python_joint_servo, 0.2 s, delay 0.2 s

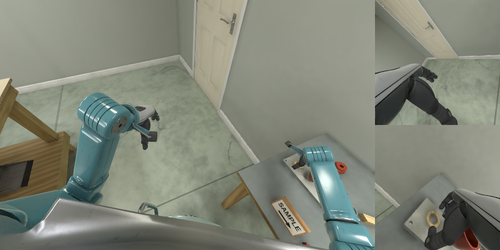R joints 11 23 -1 81 -9 -69 60, 454 -457 30, -1 0 -100, 55 -83 -1, 32, tips 16 14 108, 16 79 109, 6 44 74. L joints 15 15 -19 143 5 -115 26, 368 180 268, 0 0 -100, -100 0 0, 96, tips 15 12 123, 21 -106 124, 4 -106 125. Torso joints 426. Base. Camera 107 12 675, 60 10 -80, 16 -99 0
right.servo_j([0.197, 0.393, -0.019, 1.412, -0.154, -1.208, 1.047])
right.gripper.move(0.032)
right.move_thumb(0.016, 0.014, 0.108)
right.move_index(0.016, 0.079, 0.109)
right.move_middle(0.006, 0.044, 0.074)
left.servo_j([0.269, 0.256, -0.336, 2.500, 0.089, -2.010, 0.450])
left.gripper.move(0.096)
left.move_thumb(0.015, 0.012, 0.123)
left.move_index(0.021, -0.106, 0.124)
left.move_middle(0.004, -0.106, 0.125)
torso.move(0.426)
base.move(0.000, 0.000, 0.000)

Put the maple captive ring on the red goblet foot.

right.servo_j([0.207, 0.390, -0.041, 1.334, -0.167, -1.141, 1.079])
right.move_index(0.015, 0.079, 0.109)
left.servo_j([0.270, 0.256, -0.337, 2.499, 0.089, -2.010, 0.451])
